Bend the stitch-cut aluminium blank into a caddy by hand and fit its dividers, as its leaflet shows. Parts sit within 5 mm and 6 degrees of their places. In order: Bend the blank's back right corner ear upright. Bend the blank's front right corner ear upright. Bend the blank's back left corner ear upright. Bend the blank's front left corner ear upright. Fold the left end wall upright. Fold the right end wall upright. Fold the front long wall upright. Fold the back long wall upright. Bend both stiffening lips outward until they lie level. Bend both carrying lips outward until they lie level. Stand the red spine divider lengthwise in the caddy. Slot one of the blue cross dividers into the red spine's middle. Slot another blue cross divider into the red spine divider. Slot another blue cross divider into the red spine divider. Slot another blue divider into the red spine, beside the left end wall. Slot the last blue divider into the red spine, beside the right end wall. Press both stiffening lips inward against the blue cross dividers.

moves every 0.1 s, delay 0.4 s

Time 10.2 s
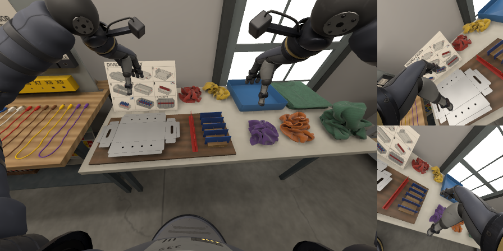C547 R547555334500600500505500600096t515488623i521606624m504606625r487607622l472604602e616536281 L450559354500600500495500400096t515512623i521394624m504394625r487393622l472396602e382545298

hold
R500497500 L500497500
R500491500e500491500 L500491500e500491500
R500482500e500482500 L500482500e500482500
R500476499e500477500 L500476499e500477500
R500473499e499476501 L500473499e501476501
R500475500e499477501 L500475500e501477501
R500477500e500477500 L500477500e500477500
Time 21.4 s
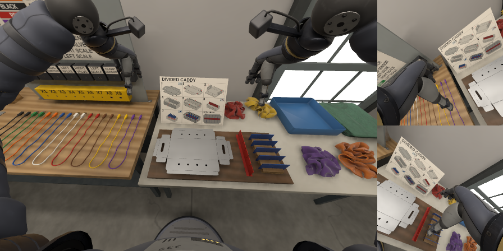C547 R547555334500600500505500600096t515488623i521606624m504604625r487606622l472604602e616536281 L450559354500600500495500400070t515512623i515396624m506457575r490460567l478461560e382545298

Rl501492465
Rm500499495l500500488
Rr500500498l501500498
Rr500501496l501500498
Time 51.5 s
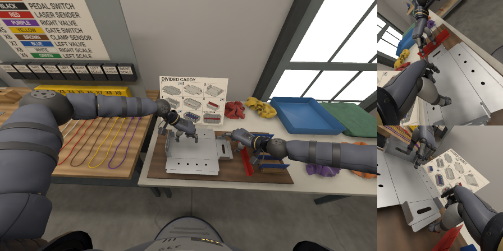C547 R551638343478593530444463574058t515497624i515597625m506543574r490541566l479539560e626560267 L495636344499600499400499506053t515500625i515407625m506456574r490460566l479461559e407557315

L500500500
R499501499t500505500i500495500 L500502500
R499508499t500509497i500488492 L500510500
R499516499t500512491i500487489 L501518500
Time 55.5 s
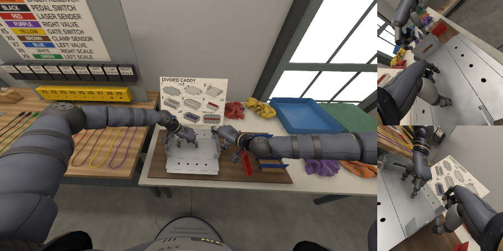C547 R532632345478592533448460575033t515514609i515580610m506543574r490541566l479539560e619557282 L496647346501600501400501506055t516502624i515408626m506456572r490460564l479461557e409566317

R509484500499501500500 L495495498t500499500i500501500m500500504r500500502l500500503
R501485489500506501500t500500501e508497490 L493487487t500507500i500496500m500500506e491484498
R490492476502510501500t497499501e502513496 L492485477i500492499r500500502
R481506465502514500500e493525510 L493498476m500500503r500500502l500500502
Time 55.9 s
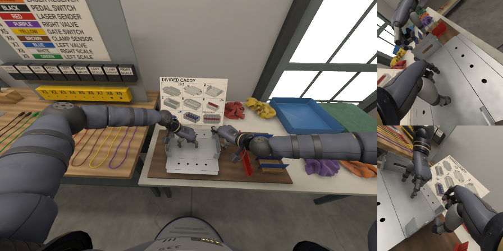C547 R532631345478592533448460575033t516514609i515580610m506543574r490541566l479539560e619557281 L496647346501600501400501506050t515497624i515409626m506456568r490460561l479461554e409565317

R476517463502516501500e481534523 L495513483r500500502
R474522464503516501500t499499500e472543529 L498519493r500500502l500500502
R475523464503516501500e463551529 L500517499r500500502
R475522463503517501500e455558526 L500515499
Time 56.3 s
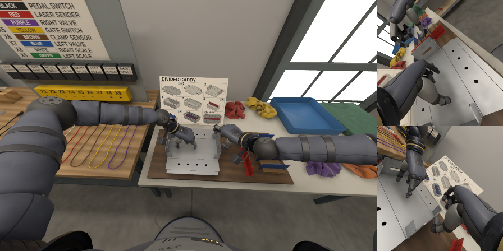C547 R532625339480591535454459579032t517514609i515580610m506543574r490541566l479539560e621556276 L493643340500600500400500506053t515500625i515407626m506456573r490460563l479461557e405559314

R477524465503516501500e451559519 L498520499l500500501
R483529477502511501500e461548507 L498521499t500497500
R490534489501506500500e479538494 Lt500496500i501497501
R497532498e493529486 L497521500t500495500
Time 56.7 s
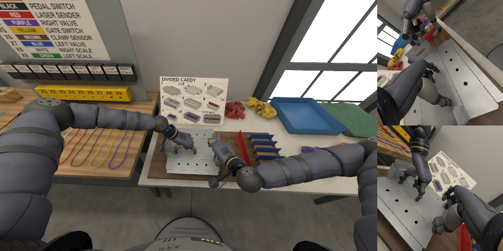C547 R522633323488590542474456586033t515513610i515580610m506543574r490541566l479539560e611574288 L493647335501600500400501506057t515503625i515406625m506457574r490460565l479461559e405561314

R500526502 Lt500494500
R501516508 Li501496500
R501507514 L498522499t499494501i500496499
R502502517
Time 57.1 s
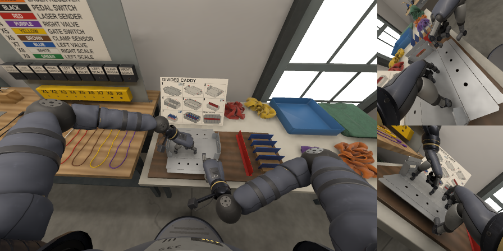C547 R515645313494588547490452587033t515513610i515580610m506543574r490541566l479539560e596595292 L494647337501600501400501506058t515505624i515407625m506457574r490460566l478461560e405562315

R502500516 Li500496499
R502494511 Lt500491501i500502500m500500499r500500499l501500499
R501486506 Li500504501m500500497r500500497l501500497
R500482505e502490506 Li500503501
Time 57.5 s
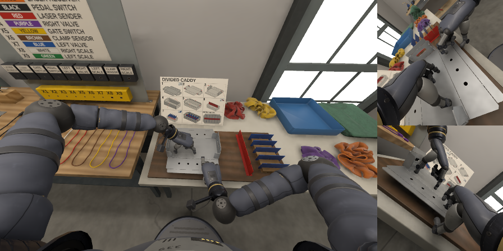C547 R515652314495588547490452587033t515513610i515580610m506543574r490541566l479539560e595599290 L493647337502600501400502506057t515504624i515406626m506457574r490460566l478461560e405562315

R500480506 Lt499492502m500500497r500500497
R500480508t500503498 Lt500493501m500500497r500499497l500499498
R500481510t500503498 Lt500489502i501505501m500500497
R500482512t500504498 Lt500485502i501509501m500500497r500499497l500500498
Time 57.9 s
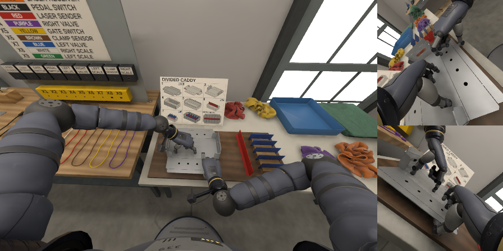C547 R515649319495588547490453587035t516512610i515580610m506543574r490541566l479539560e597596290 L493647337501600501400501506058t515504624i515405626m506456573r490460565l479461559e405561315

R500484514t500504498e502486506 Lt500480501i501514501m500500497r500500497l500499498
R501486516 Lt500478501i501515501m500500497l500499498
R501487518t500504498 Lm500500497r500499497l500499498
R501490518t500504497 Lt500479501m500500497l500499498
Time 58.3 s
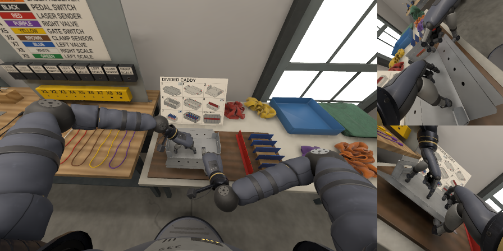C547 R515642321495588548490452587035t516511610i515580610m506543574r490541566l479539560e598592292 L493647337502600501400502506058t515505624i515406626m506456570r490460562l479460556e405562315

R501492519 L496522499t500481501i501513501m500499498l500499498
R501495518 Lt500484501i501511501m500499498r499499499
R501497516 Lt501486501i501509501
R501499515e501493503 Lt501488501i501507501
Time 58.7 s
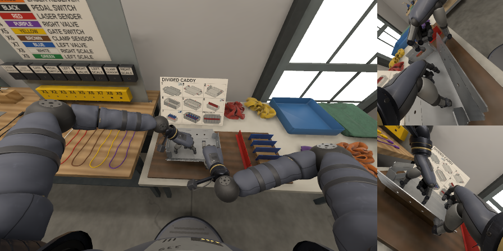C547 R515635326495588548490452587034t516512610i515580610m506543574r490541566l479539560e599587294 L493647337502600501400502506057t515504624i515406626m506456566r490459558l478459553e405562315

R501499515e500492504 Lt501490501i501505501r500499499
R501500512e500496502 Lt501492501i501504501m500500501r500499500
Lt501493501i501503500m500500502r500500501l501501501
Rt499503499 Lt500494501i500502500m500500503r500501502l501501502
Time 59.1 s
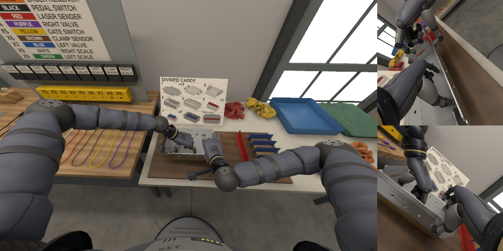C547 R515632332495588547490452587034t516513609i515580610m506543574r490541566l479539560e600585295 L493647337501600501400501506056t515502624i514406626m506455563r490458556l478458551e405562315

Lm500501503r500501503
Lt500495501i500501501m500501503r500501503l500501502
Lt500496501m500501503r500501503l500501502
Rt498503500 Lt501497501i501500500m500500503r500501503l500501503
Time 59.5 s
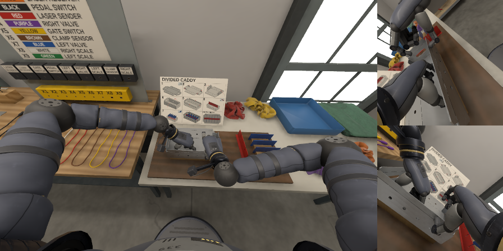C547 R516630334495588547490452587033t517513608i515580610m506543574r490541566l479539560e600582296 L493647337501600501400501506056t515502624i514406626m506455564r490457556l478458551e405561315

Lt500495501i501501500m500500503
Lt501491501i501506501m500500501l501500501
Lt501490501m500500497r500499498l501499498
R501502504t498503499 L496520499t501491501m500500497r500500498
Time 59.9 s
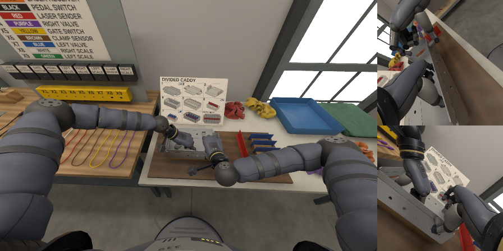C547 R516630334494588547490452587033t517514609i515580610m506543574r490541566l479539560e600582296 L493647337501600501400501506056t515502624i514406626m506456568r490459560l478460554e405561316

R501492498 L496509499t500494501i501504501m500500499r500500499l500500499
R501482495498500499500 L497497501t500498501i501500500m500500504r500500502l500500502
R502482505493499498500t499502500 L499488509t501503500i501499500m500500506r500500504
R503487518487498497500t500498501e506473504 L500484517m500500506l500500502
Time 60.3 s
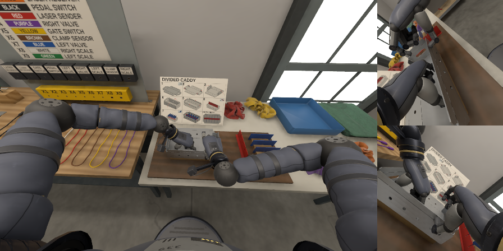C547 R515630334494588547490452587033t516513609i515580610m506543574r490541566l479539560e600582296 L493647337501600501400501506056t515502624i514406626m506456569r490459562l479460556e405561316

R504496526484497496500e505470505 L500497515l500500502
R504503531483497496500e500474506 L501514509r500500502
R504507534482497496500 L501519505
R504507533482496496500 L500515502l500500501
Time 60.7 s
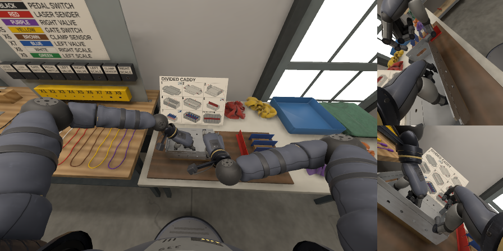C547 R516624333495590543489456589031t515516608i515580610m506543574r490541566l479539560e601578295 L492644337500600500400500506053t515500625i515406626m506457571r490459562l478460556e404560313

R504506532482496497500 L499515500r500501501
R504507533482497497500 L498520499i500500499l500501501
R504509535482497496500 L497521499
R504510536482497496500 L497521500i500498499e504506501
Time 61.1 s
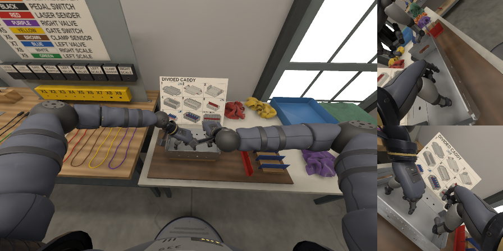C547 R518625345499598519483481597033t515514609i515580610m506543574r490541566l479539560e601568297 L493647342500600500400500506058t515503624i515403626m506457574r490459565l478460558e406564314

R505510536482497496500 Lt500497501l501501501e504506501
R504511536483497496500 Lt499496501
R504520533484497497500 Lt499495501i499497500
R503531527486498497500
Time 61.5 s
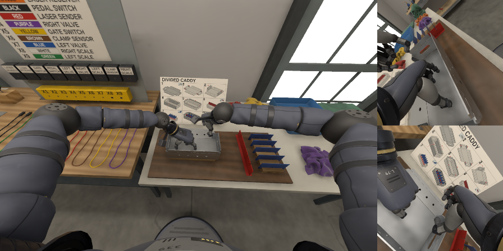C547 R520627359504600493478508597033t515514609i515580610m506543574r490541566l479539560e595563304 L494647343501600501400501506060t515506624i515405625m506457574r490460566l478460559e406565316

R503539517492499498500 Lt499495501
R502542509 Lt499494501i499497500
R502538504e492516499
R500530502 L496521499i499498500
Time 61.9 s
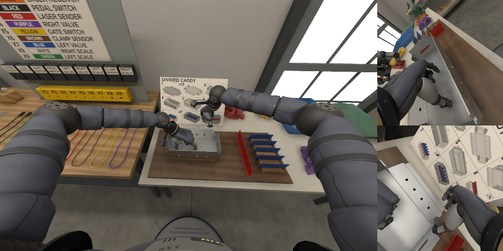C547 R522632372510594468474534591033t515514609i515580610m506543574r490541566l479539560e581564311 L494647343501600501400501506060t515506624i515405625m506457574r490460566l479461560e407565316

R500518498 Lt499493501
R500509492 Lt499494501i500502500l500500499
R500503489 Lt500491501i501508501m500500497r500499498l500499498
R500501490 Lt500488502i501511502r500500497l501500497
